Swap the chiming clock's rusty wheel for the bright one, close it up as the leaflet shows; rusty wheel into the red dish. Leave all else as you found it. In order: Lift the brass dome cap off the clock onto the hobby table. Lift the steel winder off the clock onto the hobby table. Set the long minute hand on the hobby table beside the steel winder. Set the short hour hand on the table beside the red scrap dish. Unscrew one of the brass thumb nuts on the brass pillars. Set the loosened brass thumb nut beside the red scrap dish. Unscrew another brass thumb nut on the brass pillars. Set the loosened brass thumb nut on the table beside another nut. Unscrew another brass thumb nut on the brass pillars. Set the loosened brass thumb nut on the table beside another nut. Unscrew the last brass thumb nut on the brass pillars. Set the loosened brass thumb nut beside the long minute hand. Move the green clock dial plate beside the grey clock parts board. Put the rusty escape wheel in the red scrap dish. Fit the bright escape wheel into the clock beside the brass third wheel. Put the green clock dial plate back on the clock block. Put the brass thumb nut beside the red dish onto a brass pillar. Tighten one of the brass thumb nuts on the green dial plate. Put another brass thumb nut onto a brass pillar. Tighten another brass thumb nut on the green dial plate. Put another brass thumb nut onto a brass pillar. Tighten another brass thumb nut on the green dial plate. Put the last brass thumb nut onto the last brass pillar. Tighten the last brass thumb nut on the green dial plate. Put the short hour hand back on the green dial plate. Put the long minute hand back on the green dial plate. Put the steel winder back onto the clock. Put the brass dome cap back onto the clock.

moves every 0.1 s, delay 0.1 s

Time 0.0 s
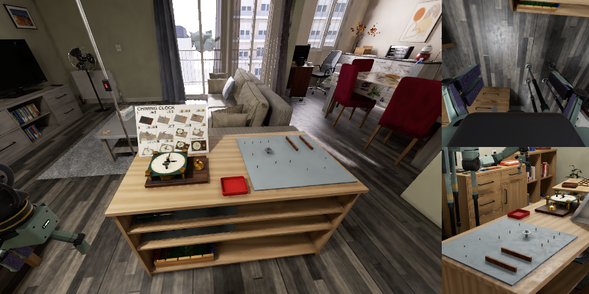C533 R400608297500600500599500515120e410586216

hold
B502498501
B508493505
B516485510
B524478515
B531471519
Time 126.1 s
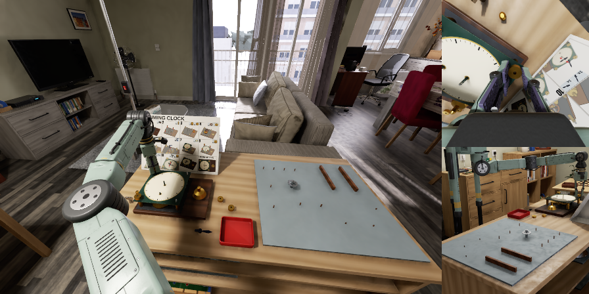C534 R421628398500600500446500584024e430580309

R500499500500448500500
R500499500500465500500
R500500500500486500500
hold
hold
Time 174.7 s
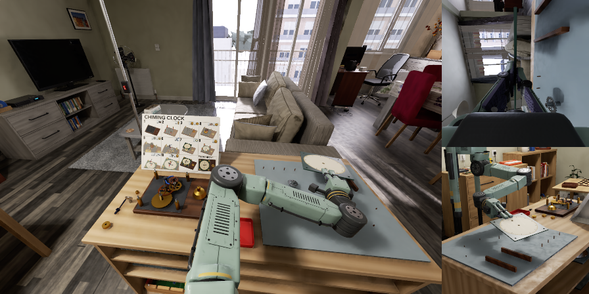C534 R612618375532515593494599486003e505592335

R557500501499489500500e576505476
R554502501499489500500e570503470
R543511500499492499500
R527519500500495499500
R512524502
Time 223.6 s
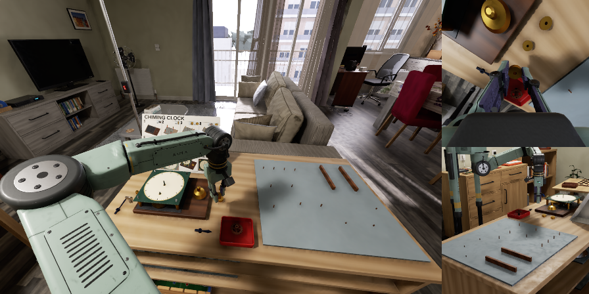C533 R494624357500600501580499560024e426555297

R451479497499447500500
R450483497500447500500
R449486497500447501500e486500471
R452491497500451501500
R456497498499456500500
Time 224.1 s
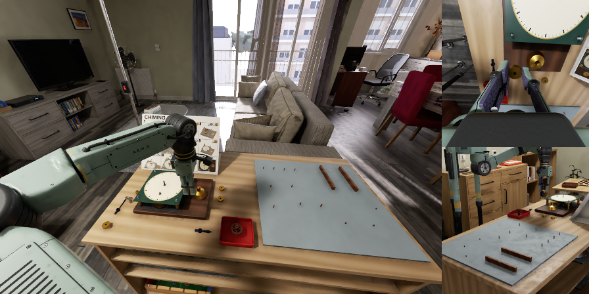C533 R471615356501600500506499600024e417554281

R470506498499469500500
R485512499500482501500
R496510500500493501500
hold
hold
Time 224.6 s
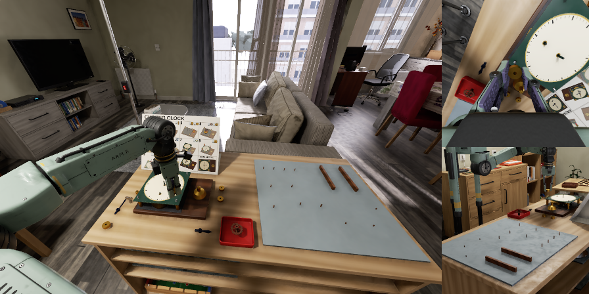C534 R455616355500600500451500587024e414555275

hold
R500508500500491500500
R501516500500484500500e500500500
R501522500500486500500e500502501
R501521500501492500500
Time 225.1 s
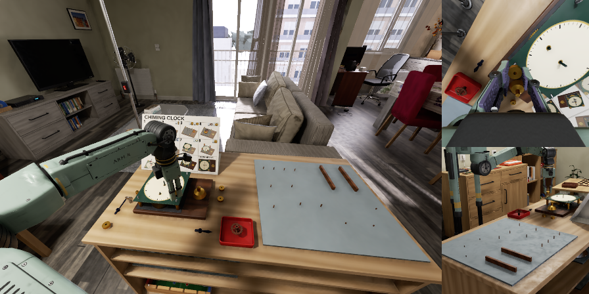C534 R455621355500600500439500579024e414555275

R500518500501496500500
R500513500
R500507500
hold
hold
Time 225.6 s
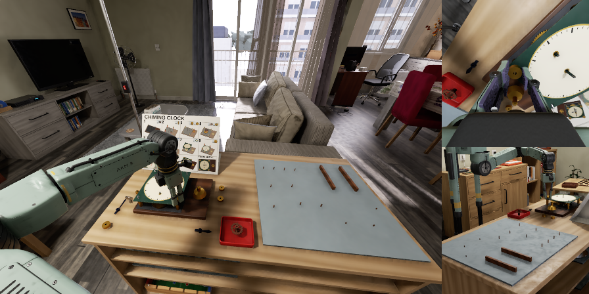C533 R455628355500600501435499576024e413558275

hold
R500501500500525500500
R501501500500549500500e497511501
R501501500500560500500
R501501500500560500500e498512502
R501501500500560500500
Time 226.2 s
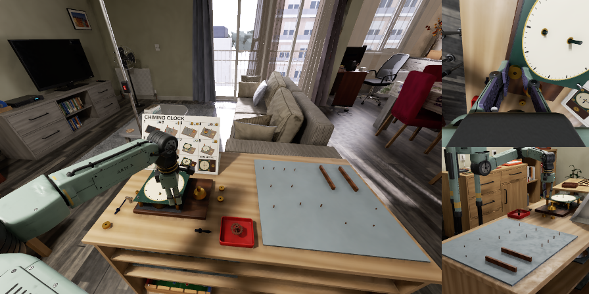C533 R455628355500600501484499599024e412562275

R501501500500561500500e498512502
R501501500500560500500
R501500500500560500500e499511503
R501500500500561500500e499508501
R501500500500562500500
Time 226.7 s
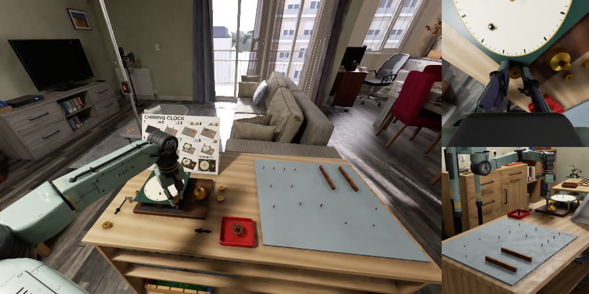C533 R456628355500600500580500560024e411568276

R500500500500561500500e499508501
R500500500500560500500
R500500500500562500500e499509501
R500500500500561500500
R500500500501560500500e499506499
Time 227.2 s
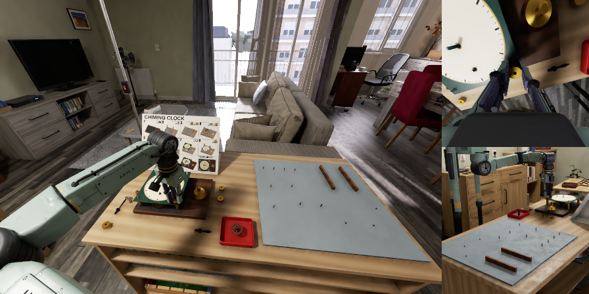C533 R455628355500600499589500455024e411573277

R500500500500560500500
R500500500500561500500e500505501
R500500500500561500500
R500500500500560499500e499506499
R500500500500560499500
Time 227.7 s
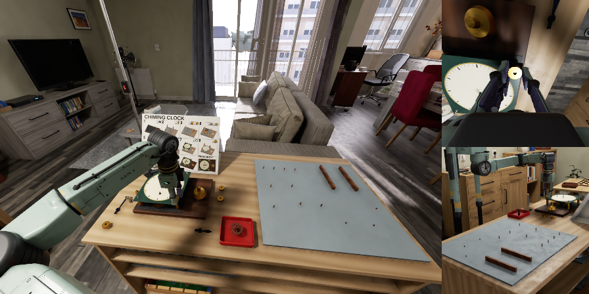C533 R455628355499600500490499400024e410576277

R500500500500560500500e500506501
R500500500500560500500e500503500
R500500500500561500500
R500500500500560500500e500506501
R500500500500562500500e500505501
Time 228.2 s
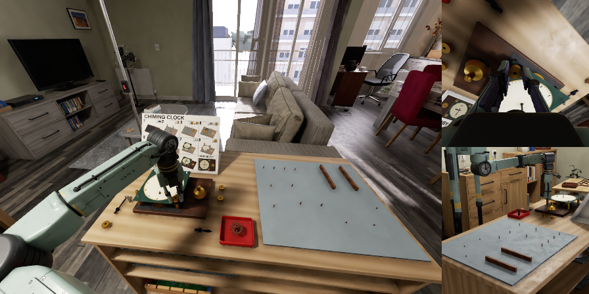C534 R455627355499600500407499462024e410578278

R501500500500557500514
R500500500500537500509
R500500501500511500500
R500500500500479500500
R500500500500454500500e500492499
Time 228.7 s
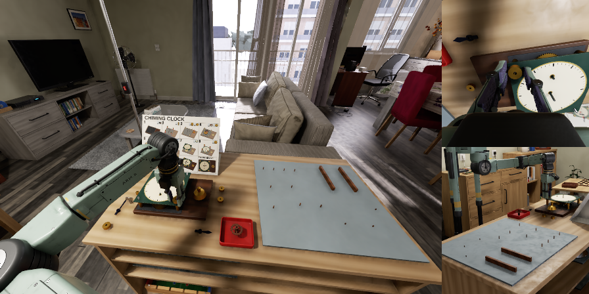C534 R455629355499600500403499525033e410583278

R500500500500441500500
R500499500500440500500e500492499
R500499500500439499500
R500500499500439500500e500494499
R500501499500440500500
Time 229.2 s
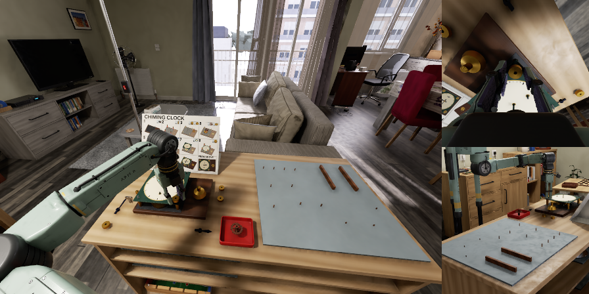C533 R455627355500600500431500427033e410578278

R500500500500439500500e500494499
R500500500500439500500
R500500500500440500500e500493499
R501500500500439500500
R501500500500440500500e500491498
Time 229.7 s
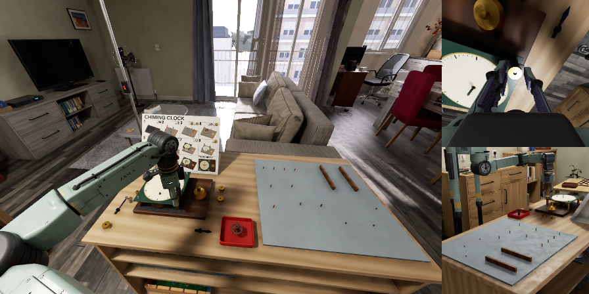C534 R455628355500600500533500406033e410576277

R501500500500440500500
R500500500500440500500e500492498
R500500501500439499500
R499500500500439500500e501491499
R500500500500439500500
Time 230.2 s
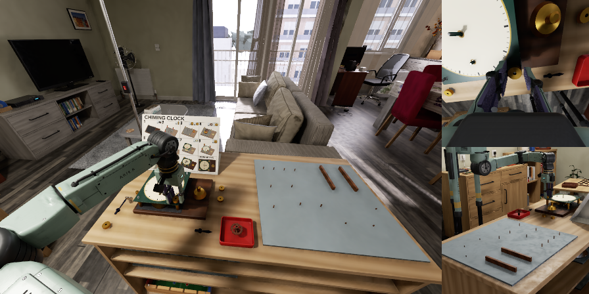C533 R456628355500600500599500485033e411572277

R500499500500440500500e501489498
R500500500500439500500
R499500501500440500500e501489498
R500500501500439499500
R500500500500438500500e502487498
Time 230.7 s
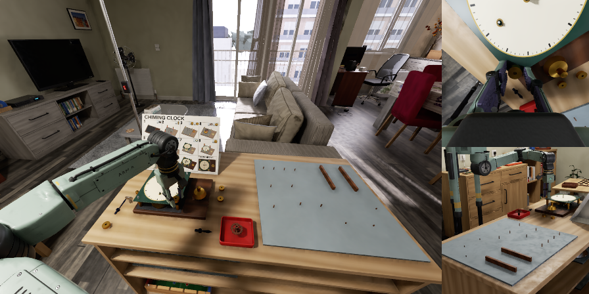C534 R455628355500600500559500581033e411567276

R500500500500439500500
R500500500500440500500e502488498
R499500500500440500500
R500500500500444500500e503487499
R500499500500464500500
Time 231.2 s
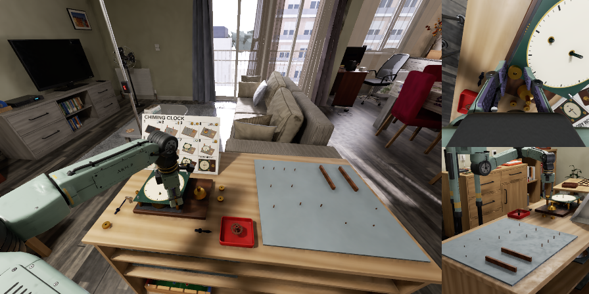C533 R455628355500600500455500589033e412561276

hold
R500500500500498500500
hold
R500500500500500500485
R500500500500501500500
R500500500500505500500
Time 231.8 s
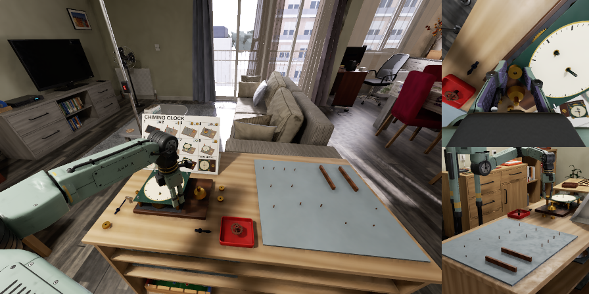C533 R455628355500600500437500578032e413559276

R500500500500525500500
R500500500500547500500e497510500
R500500500500559500500
R501500500500561500500e497511500
R501500500500561500490
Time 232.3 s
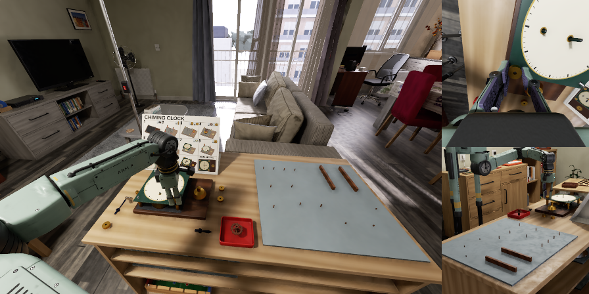C534 R455628355500600500488500599024e412563276

R501500500500561500500e498512501
R500500500500560500500e498510500
R500500500500561500500
R500500500500561500500e499508501
R500500500500561499500
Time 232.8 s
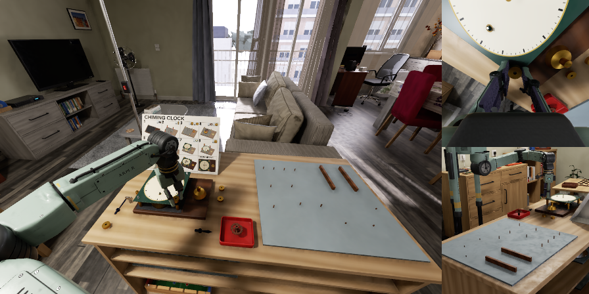C534 R455628355500600500583500556024e411569276

R500500500500561500500e499509501
R500500500500561500500
R500500500500560500500e499507500
R500500500500561500500
R500500500500561499500e500505501
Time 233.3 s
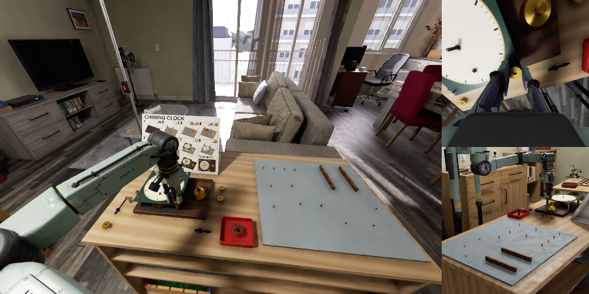C534 R455628355500600500582500443024e411573277

R500500500500560500500
R500500500500562500500e500505501
R500500500500562500500
R500500500500560499500e500506501
R501500500500561500500
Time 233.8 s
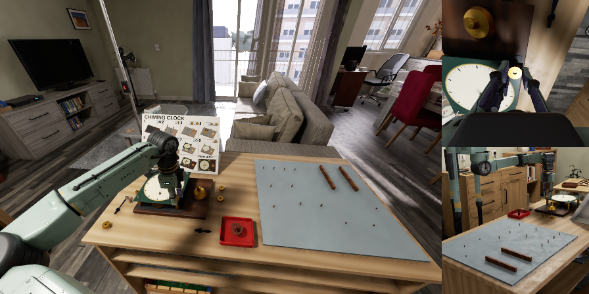C534 R455628355499600500488500401024e410577277

R501500500500561500500e500505501
R501500500500560500500
R501500500500561499500e501503502
R501500500499561500500
R501500500500561500500e500502500
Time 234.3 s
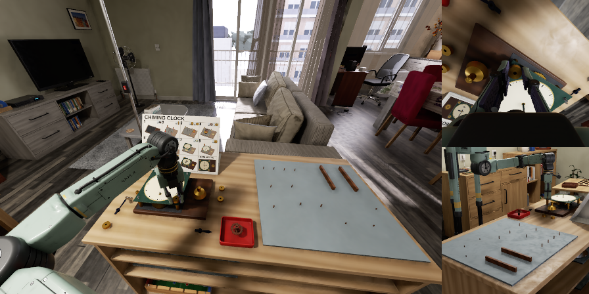C534 R455628355500600500407500464024e410580277

R501500500500558500514
R501500500500538500509
R500500500500511500500
R499500500500478500500e500498500
R499500500500453500500
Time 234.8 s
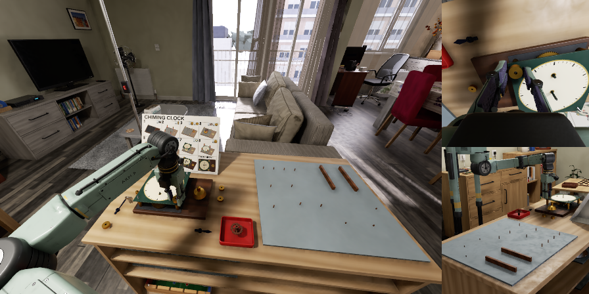C534 R455628355499600501403499525033e410581278

R500500500500442500500e500493499
R501501499500439499500
R500500499500440500500e500494499
R500499500500440500500
R500500500500439500500e500495500
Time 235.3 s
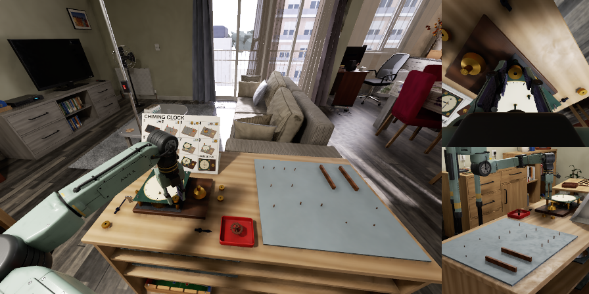C534 R455628355499600500429500429033e410579277

R500501500500439499500e500495499
R500500500500438500500
R500500500500439500500e500494499
R501499500500439500500
R500500500500439500500e500491498
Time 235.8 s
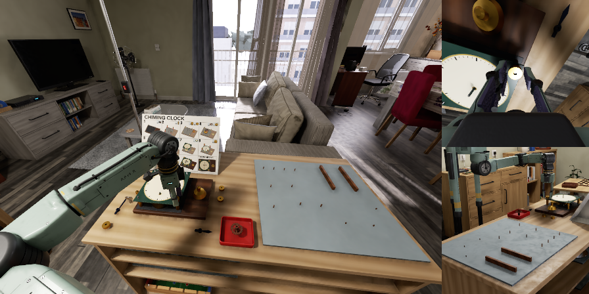C534 R455628355500600500530500405033e410577277

R501500500500438500500
R500500500500439500500e500492498
R500500500500440499500
R500500500500440499500e501491499
R500500501500439500500
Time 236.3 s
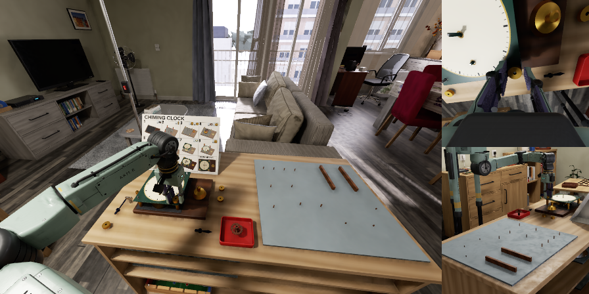C533 R456628355500600500599500483033e410573277

R500499501500439500500
R500500500500440500500e501491499
R499500500500439500500
R500500500500439500500e502488499
R500500500500440499500
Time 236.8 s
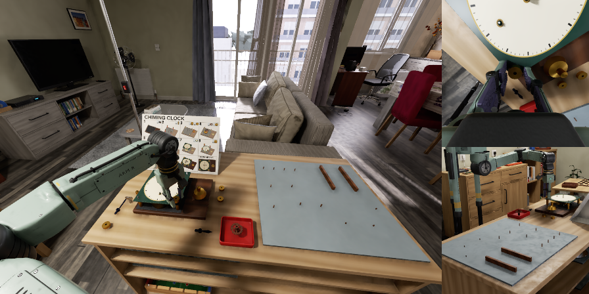C533 R455628355500600500560500580033e411568276

R500500500500439500500e502487498
R500500500500440500500
R500500500500440500500e503486499
R499500500500443500500
R499499500500464500500
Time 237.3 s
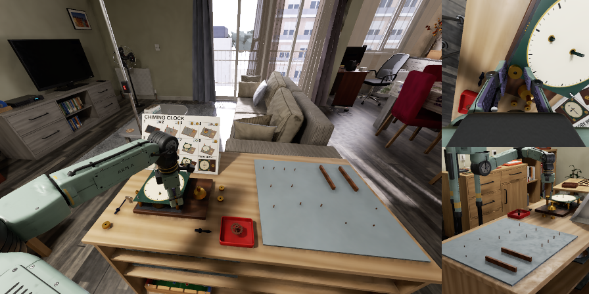C534 R455628355500600500457500590033e412562276

R500500500500485500500
hold
hold
R501500500500501499485
R501499500500505499500
